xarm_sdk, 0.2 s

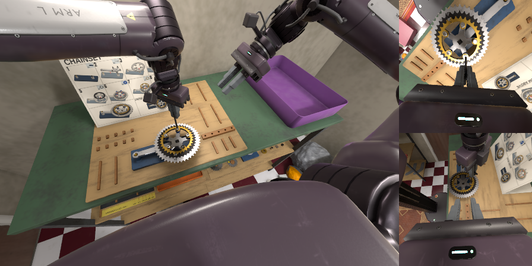R 435 -218 1123, 0 71 -71, 100 0 0, 24. L 470 -52 1021, 0 0 -100, 72 69 0, 5. Base. Camera 123 -26 1389, 53 -19 -83, -33 -94 0
right.set_servo_cartesian([434.6, -218.1, 1122.9, -179.9, -45.1, 90.1])
right.set_gripper_position(183)
left.set_servo_cartesian([469.8, -52.2, 1021.5, -179.9, 0.1, 133.7])
left.set_gripper_position(42)
base.move(0.0, 0.0, 0.0)

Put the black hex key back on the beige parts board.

right.set_servo_cartesian([434.7, -217.9, 1122.9, -180.0, -45.0, 90.1])
left.set_servo_cartesian([469.4, -52.4, 1025.0, -179.9, 0.1, 133.7])
left.set_gripper_position(1)
